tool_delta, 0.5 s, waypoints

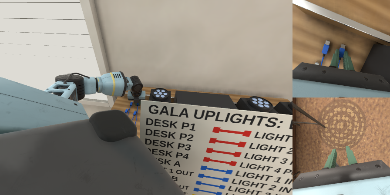R 560 382 -427, 32 95 6, 17 0 -99, 30. L -61 563 603, 0 97 24, 100 0 -3, 14. Base. Head 52 40. Camera 578, 0 64 77, 100 0 0

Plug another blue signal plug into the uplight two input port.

R501500500 L456502416500500500486 B500500500
